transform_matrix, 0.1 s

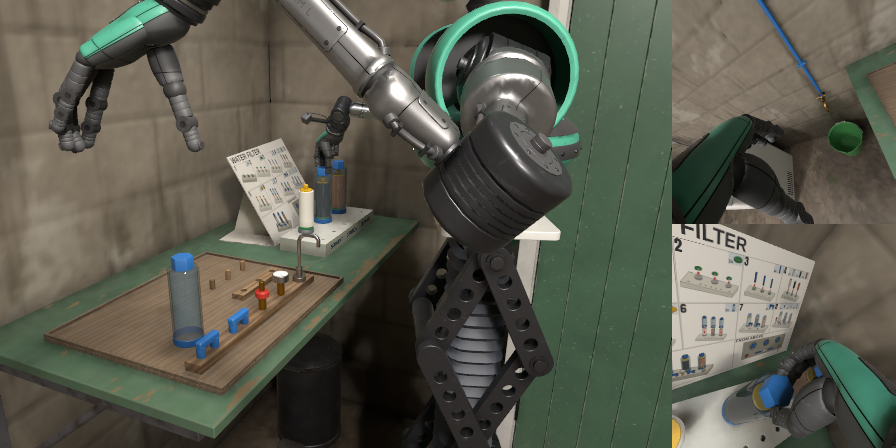R 334 -670 214, 1 -1 -100, 42 -91 1, 29, tips 11 24 124, 25 69 125, 5 67 124, -10 43 56, -22 42 50. L 417 425 463, 0 0 -100, -100 0 0, 96, tips 15 12 123, 21 -106 124, 4 -106 125, -13 -107 122, -28 -104 102. Base. Camera 173 944 542, 7 -95 -30, -100 -8 1
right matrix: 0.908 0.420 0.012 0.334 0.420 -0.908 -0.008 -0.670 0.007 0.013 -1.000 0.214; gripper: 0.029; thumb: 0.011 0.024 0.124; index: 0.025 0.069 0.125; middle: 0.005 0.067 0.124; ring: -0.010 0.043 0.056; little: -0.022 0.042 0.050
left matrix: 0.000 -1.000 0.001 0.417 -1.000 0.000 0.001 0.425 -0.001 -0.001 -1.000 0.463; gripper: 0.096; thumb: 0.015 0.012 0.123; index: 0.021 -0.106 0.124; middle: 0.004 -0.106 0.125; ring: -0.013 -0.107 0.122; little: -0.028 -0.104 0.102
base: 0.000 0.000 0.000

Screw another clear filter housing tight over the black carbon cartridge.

right matrix: 0.911 0.413 0.011 0.335 0.413 -0.911 -0.005 -0.669 0.008 0.009 -1.000 0.216; gripper: 0.015; thumb: 0.012 0.025 0.124; index: 0.024 0.069 0.125; ring: -0.010 0.042 0.056; little: -0.021 0.041 0.051
left matrix: 0.000 -1.000 0.000 0.418 -1.000 0.000 0.000 0.426 0.000 0.000 -1.000 0.462
